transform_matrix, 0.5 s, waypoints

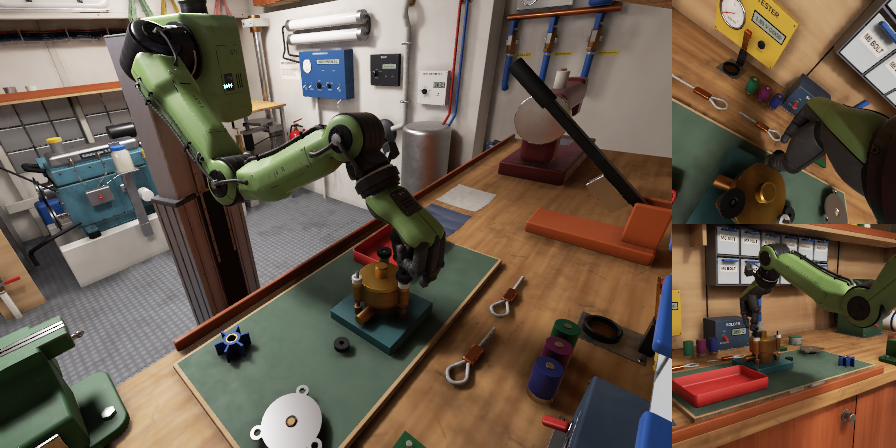R 681 -294 1030, -1 -2 -100, 94 -35 -1, 17, tips 25 23 125, 15 66 125, 7 43 74, -10 40 66. Camera 771 -701 1347, -41 77 -48, 90 44 -6
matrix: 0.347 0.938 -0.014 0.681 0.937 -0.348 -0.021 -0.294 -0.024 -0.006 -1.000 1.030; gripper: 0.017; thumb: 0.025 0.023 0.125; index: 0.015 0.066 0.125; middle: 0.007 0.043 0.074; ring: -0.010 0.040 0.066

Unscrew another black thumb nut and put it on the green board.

matrix: 0.320 0.947 -0.005 0.660 0.947 -0.320 -0.024 -0.284 -0.024 0.003 -1.000 1.029; gripper: 0.012; thumb: 0.015 0.028 0.124
